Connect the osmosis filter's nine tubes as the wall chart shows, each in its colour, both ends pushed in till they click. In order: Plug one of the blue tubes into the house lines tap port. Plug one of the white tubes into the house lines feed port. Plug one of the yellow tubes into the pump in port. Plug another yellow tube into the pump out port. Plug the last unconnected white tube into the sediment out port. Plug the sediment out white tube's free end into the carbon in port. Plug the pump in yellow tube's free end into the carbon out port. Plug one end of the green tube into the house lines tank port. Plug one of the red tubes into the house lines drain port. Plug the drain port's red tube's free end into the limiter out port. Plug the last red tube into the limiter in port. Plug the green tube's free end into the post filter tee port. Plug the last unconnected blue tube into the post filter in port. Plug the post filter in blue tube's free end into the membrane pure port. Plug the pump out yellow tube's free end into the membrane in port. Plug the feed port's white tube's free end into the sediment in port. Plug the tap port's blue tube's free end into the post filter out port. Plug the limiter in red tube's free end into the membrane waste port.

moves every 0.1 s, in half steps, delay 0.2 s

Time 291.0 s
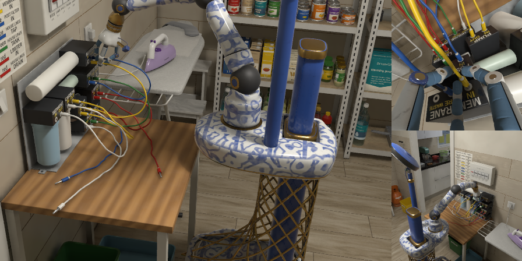C528 R413684738459591507415465462021t500483647i516509647m483511648e519607724

R509502497503504528500t500508497i491495496m510494495
R506500499501502520500t500508496i490494495m510493495
Rt500498501i501501501m499500501
R500500500t500496502i503501502m496501502
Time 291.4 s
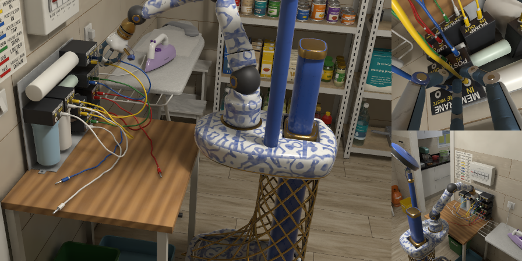C528 R414684737440579511424447463008t500488645i510506645m490506645e527602720

Ri504502502m498501502
Ri502501501m502499501
hold
Rm504498500
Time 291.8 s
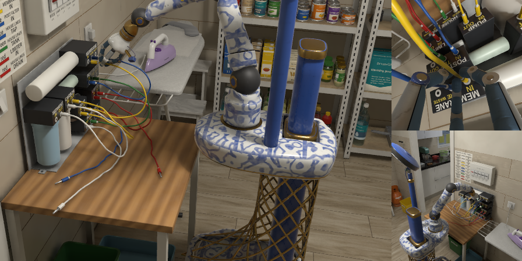C528 R414684737439578511424446463013t500485647i513507647m488507646e527602720

Rm505497500
hold
Rm506496499
Rm507496499
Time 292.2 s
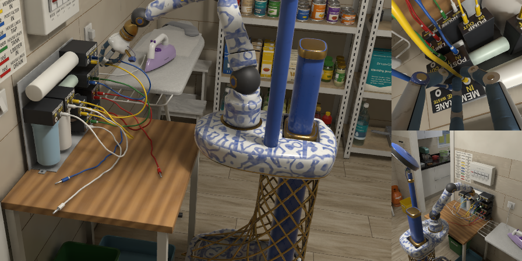C528 R414684737439578511424446463011t500485647i513507647m491506648e527602720

Rm507496498
Rt500505498i495497498m509495495
Rt500515493i483490490m520488485
Rt500523487i473485480m530482474
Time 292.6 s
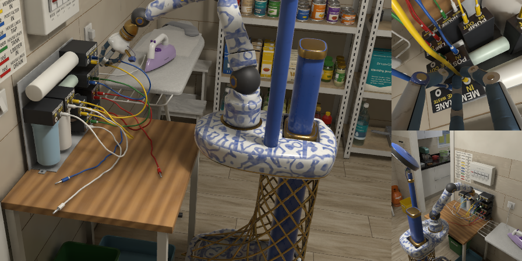C528 R414684737439578511424446463010t500485647i513507647m493505649e527602720

Rt500499500i499500500m505497497
Rt500507496i488494493m517490488
Rt500515491i478488484m528484477
Rt500521487i472484478m532482471
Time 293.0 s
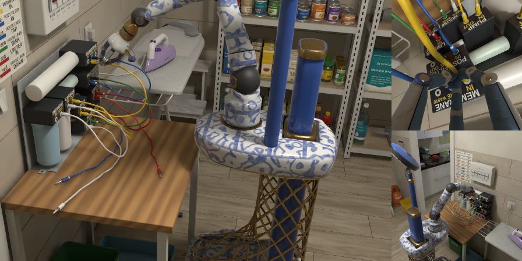C528 R414684737439578511425446463002t500491645i510505645m494503648e527602720

hold
R497500501
R490498501
R484498502
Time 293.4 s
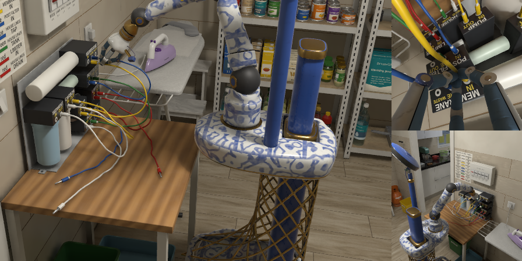C528 R414684738439578511425446463000t500494643i508503644m496502647e526602720

R480500501
R474500502
R469500503
R466500504
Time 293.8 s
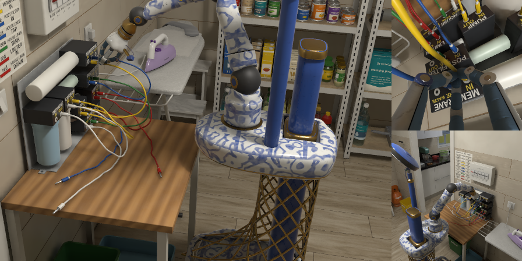C528 R412683738439579511424447463000t500493644i509502644m496501646e524604721

R465502503
hold
hold
hold
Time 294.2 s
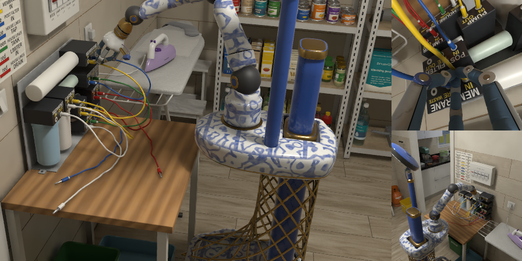C528 R408683739440579511424447463000t500491644i509499644m496500646e522605722

hold
hold
hold
R485500497
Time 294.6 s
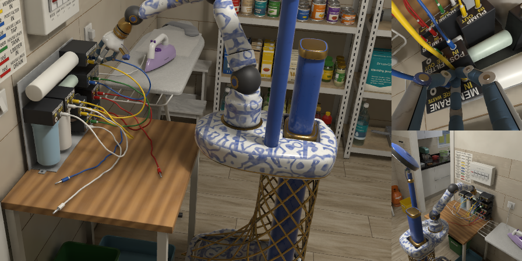C528 R408683739440579511424447463000t500491644i509499644m496500646e522605722

hold
R482500498
R479500498
R479500498t500521487
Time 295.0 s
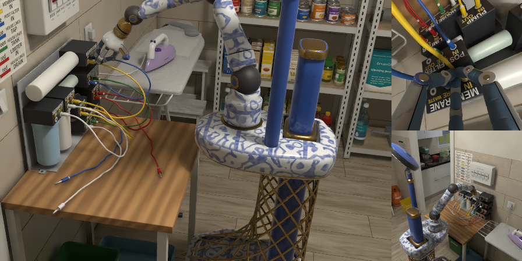C528 R408683739440579511424447463000t500491644i509499644m496499646e521605722

R482500498
R488500497
R495502497
R502502494m530485473
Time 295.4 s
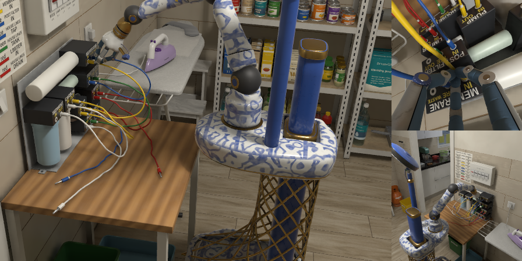C528 R408683739440579511423447463000t500491644i509499644m496499646e522605722

R502500494t500514492i480494487m521490482
R498502499t500500499i496503498m502501495
R498500499t500490502i507509502m488509500
R499498497t500488503i509510503m486510501
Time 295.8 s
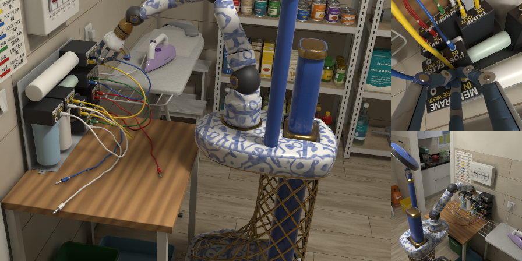C528 R409683738439579511424447463000t500491644i509500644m496500646e523604721

R509488497t500486503i509511503
R525478495t500488503i505505501m493504501
R537462491i501501500m498501500
R545456487501498498500t500501500
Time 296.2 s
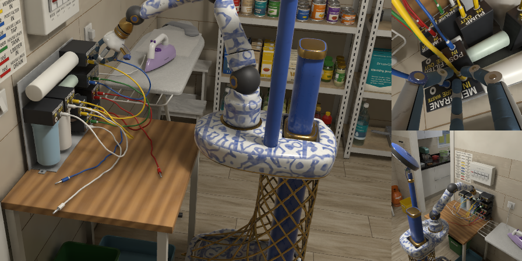C528 R411681738439579511424446463024t500480646i517510647m484510647e526603720

R537470469502494497500t500504500e540480476
R526490450505490496500e524486475
R510510430506486494500t500502500
R502524415507482493500
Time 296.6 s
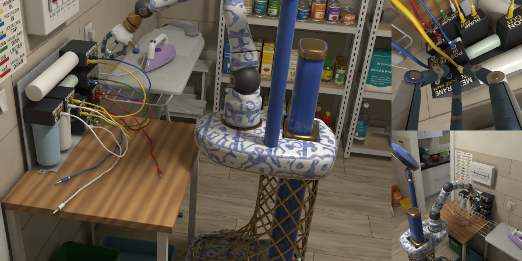C528 R419674733439579510425447460025t500479647i517510646m483510647e534598714

R499530408510480492500
R498534405510478492500
R497534407510478492500
R495532410510478492500
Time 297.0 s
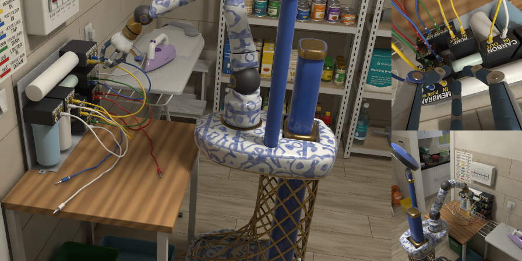C528 R420679713442581508429455446024t500480647i517510646m483510647e531597708

R496532408510476492500
R496532408508476491500
R495532410510478492500
R495536406510476492500
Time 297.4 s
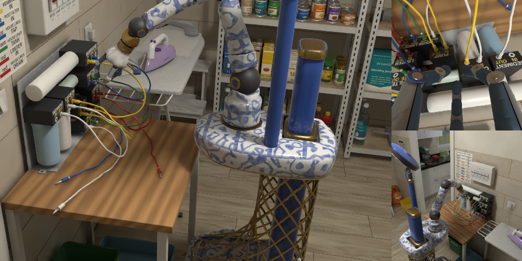C528 R419687692446584505438464431024t500480647i517510646m483510647e524598704

R495536406510476492500
R493536409511476491500e450518467
R494540407511474491500
R494542407512474493500
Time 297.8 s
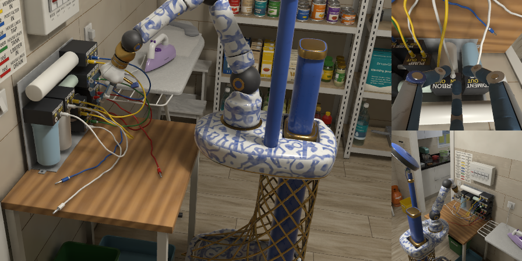C528 R418696671451587502449474418024t500480647i517510646m483510647e513602699

R492542411512474493500
R492544411511474491500
R491546412511476491500
R490546414512476493500
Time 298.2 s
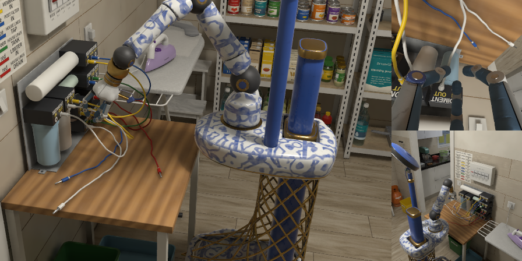C528 R417705651457590502466485407024t500480647i517510646m483510647e499610691

R490548417511476495500
R488550420509476494500
R487554419510476492500
R487556419510476492500
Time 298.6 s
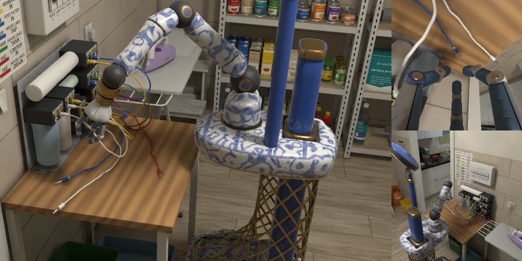C528 R415716632463593502483495402024t500480647i517510646m483510647e487622681

R485558418512476493500
R483558424511476495500
R484560434508480496500
R484554448505484496500
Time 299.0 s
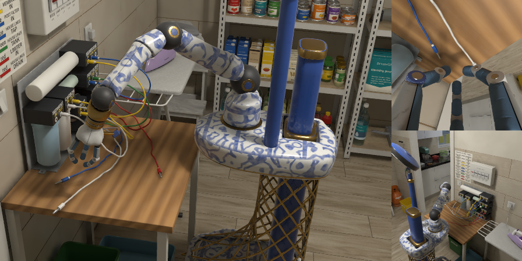C528 R412730614469595505501505400024t500480647i517510646m483510647e479639667

R487540470503490499500
R492526487
R494510498499498502500
hold
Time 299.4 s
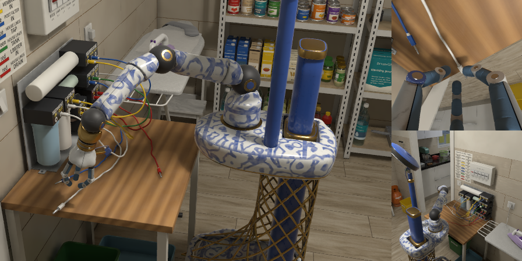C528 R409741605471596506511509401024t500480647i517510646m483510647e476651659

hold
hold
hold
hold
R493508500500502500500
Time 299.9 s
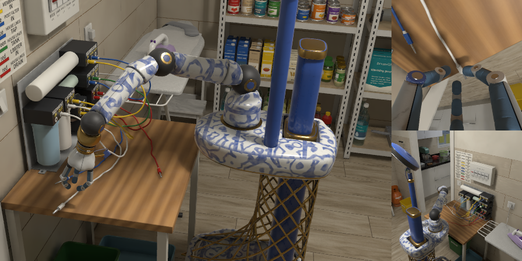C528 R408741605471595505512509401024t500480647i517510646m483510647e476651659

R486520500
R477532499499504502500
R472538498498504503500
R477536499
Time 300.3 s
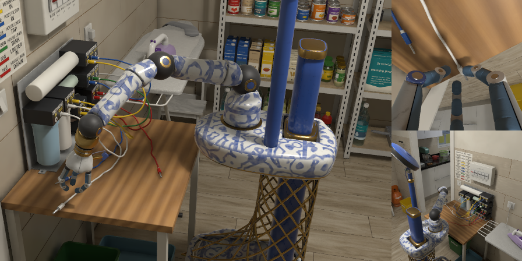C528 R405746605471595505510509401024t500480647i517510646m483510647e475656657

R483532501499502502500
R489526502
R492522502
R494516501
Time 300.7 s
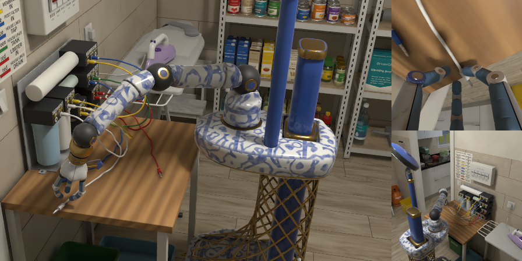C528 R401753605470595505508508401024t500480647i517510646m483510647e475664655

R497512501t500504499i498499500m502499500
R503512499t500506499i496498500m504498500
R506514499t500505500
R508512498t500501500i499499500m501499500
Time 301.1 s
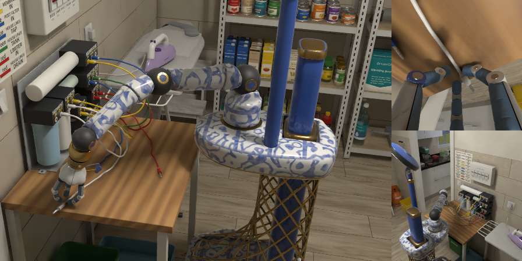C528 R401757605470595505508508401018t500484646i515509646m485509647e475667654

R508508498t500505498i493495497m508495497
R509506501t500512494i485491492m517491491
R507504500t500518490i479487486m524488485
Rt500514493i484490490m516492490
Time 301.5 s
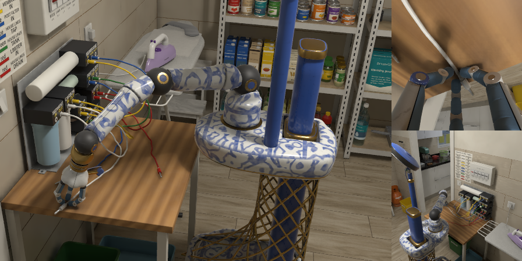C528 R402759605470595505508508401007t500488645i510507645m490504644e475667654

Rt500505498i492495496m507498497
Rt500501500i495497498m502502500
Rt500503499i493495496m505500498
Rt500504498i491495495m506500497
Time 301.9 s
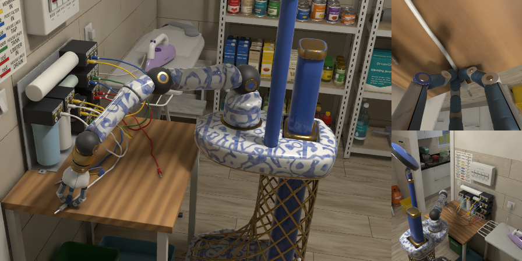C528 R403759604470595505508508401002t500491644i510506645m493501643e475667654

Rm506499497
hold
R500488500
R502472501
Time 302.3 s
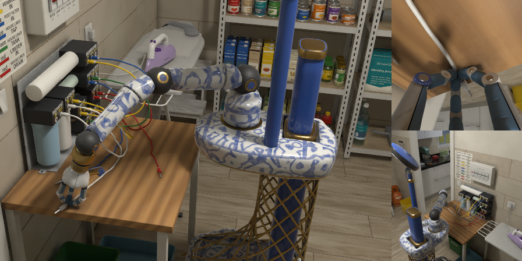C528 R403759604470595505508508401002t500491644i510506645m493501643e475666654

R502456501
R500446500t500505498i491494495
R500452500i490494495m507498497
R502466501t500506497i490494494m508498496
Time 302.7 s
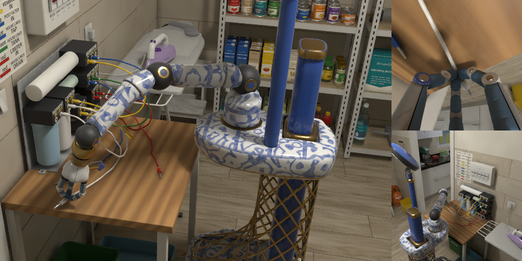C528 R403750604469595505508508401002t500491644i510506645m493501643e475660656

R500480500t500507497i489493494
Ri488493493m509497495
hold
Rt500508496i487492492m510496494
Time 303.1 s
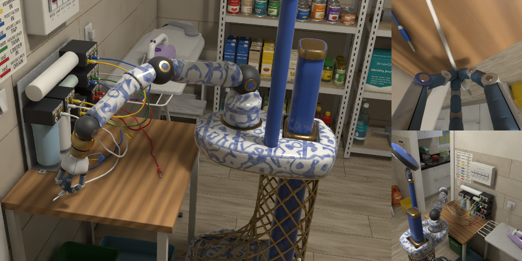C528 R403745604470595505508508401001t500492645i509506645m493501643e475658657

Rm511496494
Rt500509495i486491491
Rm512496493
Rt500510495i485491491m512495493
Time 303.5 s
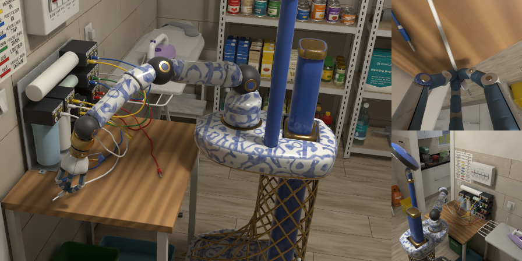C528 R403745604470595505508508401001t500492645i509506645m494501643e475658657

Ri485491490m513495492
Rt500511494i484490490
Ri483490489m514494491
R502498504502498501500
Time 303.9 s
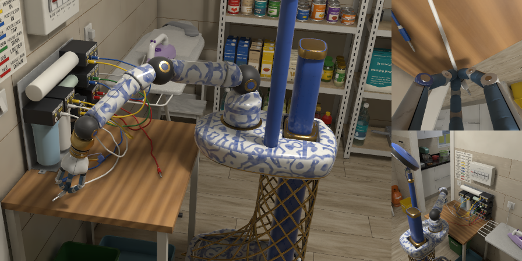C528 R403745604470595505508508401000t500492645i509506645m494501644e475658657

R504496508502494501500t500512493i482489488m515494490
R506492516504486501500
R509488523506478502500i482489487m516493489
R512486529506472502500t500513492i481488487
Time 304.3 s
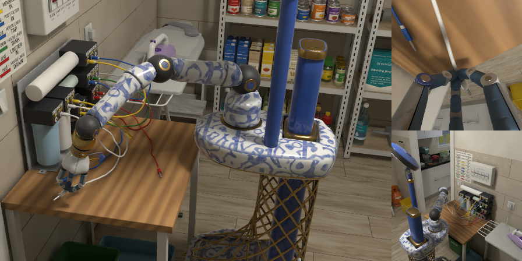C528 R404744606469595505514510401000t500492645i509506645m494501644e475655659

R513484535509468501500i481488486m517493489
R513484535509464501500t500514492
R512482532509464501500i480488486m518492488
R513482530509464501500t500515491i480488485
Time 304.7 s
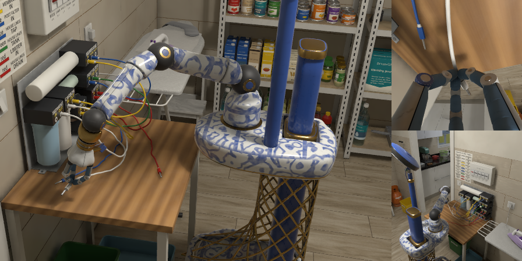C528 R406741613466594502537516409000t500492645i508505645m494501644e475646667

R513482528511464502500m519492487
R511482527511464502500i479487484m520491486
R509482525509464501500t500516491
R508482524509466501500t500516490i478486483
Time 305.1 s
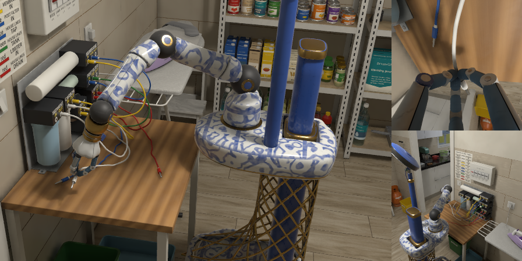C528 R409737619463593499561523424000t500493645i508506645m493501644e477639675

R509480523509466501500m521491485
R508480520508464503500t500516490
R508482520508464503500
R507482519511464502500
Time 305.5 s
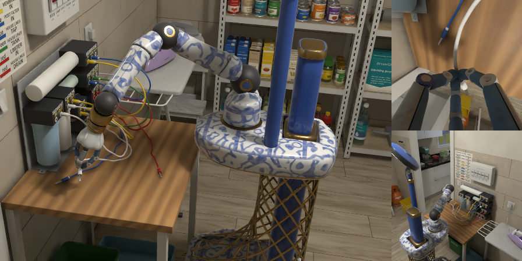C528 R411733624462592495578529445000t500493645i507506645m493501644e479634683

R508480517511464502500
R506480516509464501500
R506480516509464501500
R507482514509464501500
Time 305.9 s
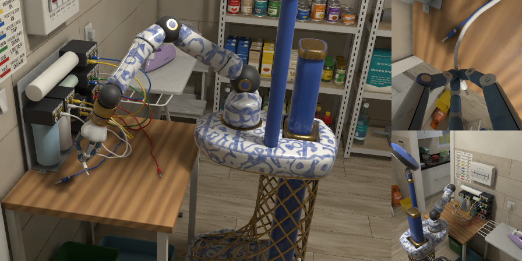C528 R412728628462592491589534471000t500493645i507506645m493501644e481631689

R505480511508464503500
R504480512509464504500
R504482512511464502500
R505480511509464501500
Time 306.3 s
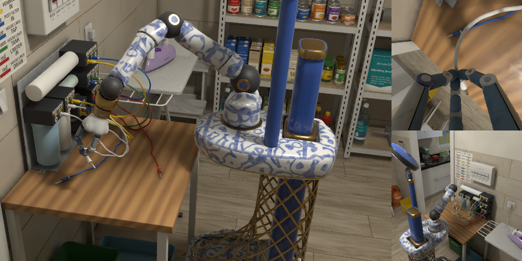C528 R413723631463592486592538503000t500493645i507506645m493501644e482629695

R505480511508464503500
R505482511508464503500
R504482508509464501500e500510529
R503482507509464501500e499512526
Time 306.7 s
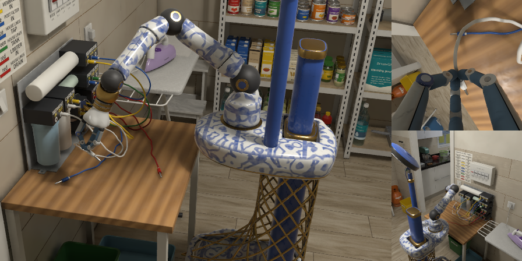C528 R414719633465592482588539528000t500493645i507506645m493501644e483629702

R503482507509464504500e500508522
R503482507509464504500t500513492i482488487m518493489
R504482505509464501500t500508496i489492493m511497495
R502482504509464501500t500506497i491493494m509498496
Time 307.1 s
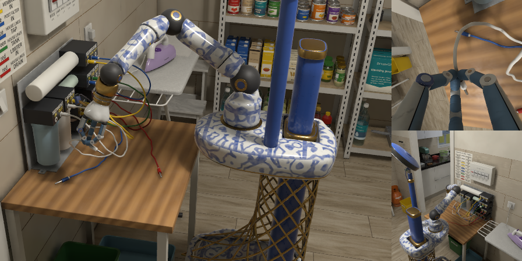C528 R415715634468592480575538554000t500493645i507506645m493501644e484631707

R501482506508466503500
R501482506508466503500
R502482504508464503500
R502484504508464503500
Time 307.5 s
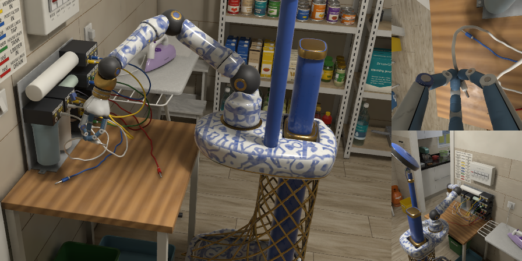C528 R416711635472593477557535574000t500492646i507507646m493501644e483632710

R501484506511464502500
R502484504511466502500
R501486503508466503500t500508496i492493495m510496495
R501484503508464503500t500510494i489492492m513495492
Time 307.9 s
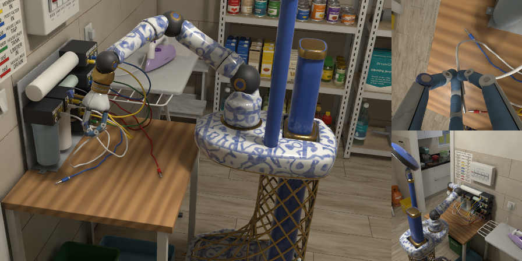C528 R416708636476594477533530589000t500492645i505505644m493502644e483634712

R502486504508464503500t500502501i500499502m502501502
R501486503509464504500t500502501i500499502
R499486504511466502500t500503501i499498502
R501486503509464501500t500503499i498497499m503499499
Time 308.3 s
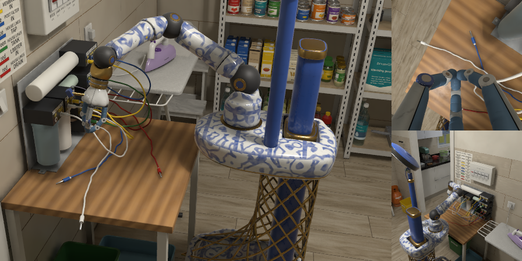C528 R416704637480595477506525597000t500492647i506505647m492503647e482636713

R501488503508464503500t500505497i495496497m506497497
R501492503506478502500t500506497m507497496
R501496503503492499500i495496497m507497497
R500500500
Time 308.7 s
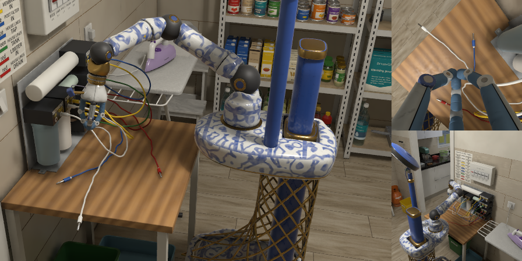C528 R417702638484596478483519597000t500493647i506504647m493503647e481637712

hold
R500500500500502500500t500504498i497497498m505498498
R499502497500506500500t500497499i503501499m499502499
R500508493501512498500t500490499i509504499m492506499
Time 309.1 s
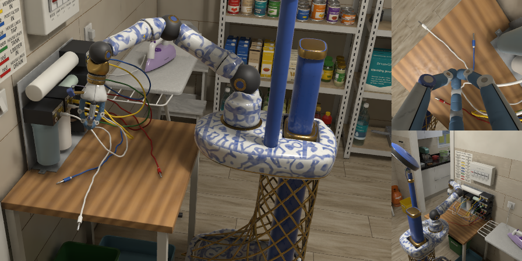C528 R417702638484596478482519597000t500493647i506504647m493503647e481638712

R501516488501520496500t500488499i511506499m490507499
R501520484501528496500i509505500
R499522483501532496500i505503501
R499524480501534496500
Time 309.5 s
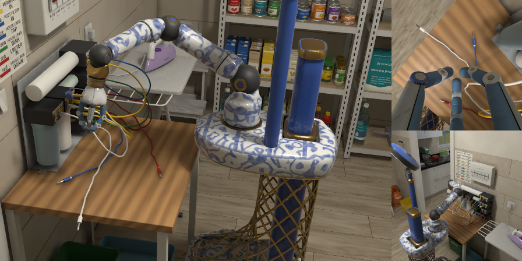C528 R417705635484597481497519598020t500481646i515509646m485509646e480637708

R499526480501534496500
R499526480501534496500
R499524480499536494500
R499524480499536494500
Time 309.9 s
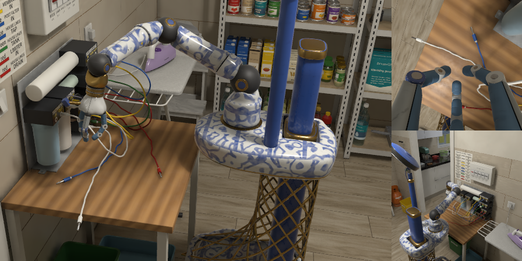C528 R416711631484598486524518595024t500480646i517510647m483510646e478638701

R500526478501534496500
R500526478501534496500
R501524481501534496500
R501524481502534494500
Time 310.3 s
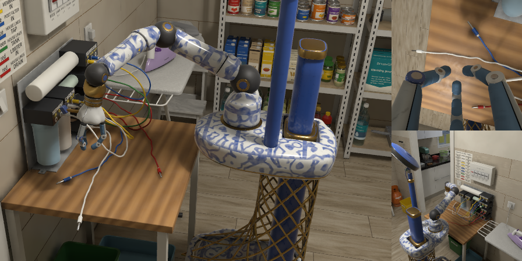C528 R416717626486598490550516585024t500480646i517510647m483510646e476640694

R499526480502534494500
R497526479501536496500
R499524480501534496500
R499524480499534494500
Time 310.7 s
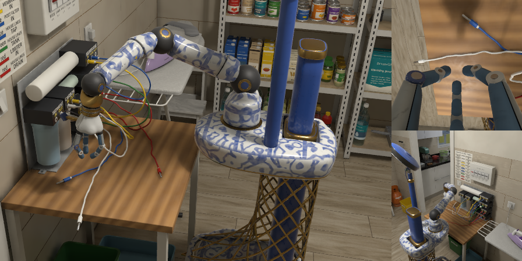C528 R416723622489599495572512569024t500480646i517510647m483510646e474643686

R499526480499534494500
R500526478501534496500
R500526478501534496500
R499524480501536496500
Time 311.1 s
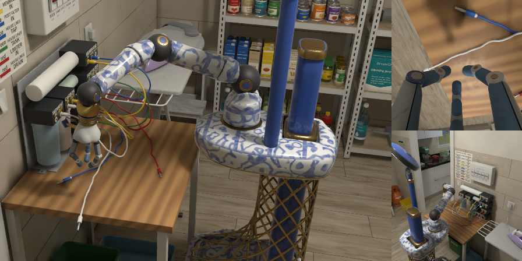C528 R416729618493600497588508547024t500480646i517510647m483510646e473648679

R498526482501536496500
R499526480501534496500
R499528480501532496500
R499528483501528496500
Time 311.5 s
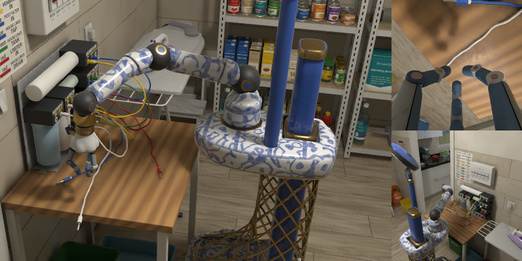C528 R416735613497600500598503522024t500480646i517510647m483510646e472653671

R500528486499522497500
R498526492499514497500
R498518496500508500500
R501512498
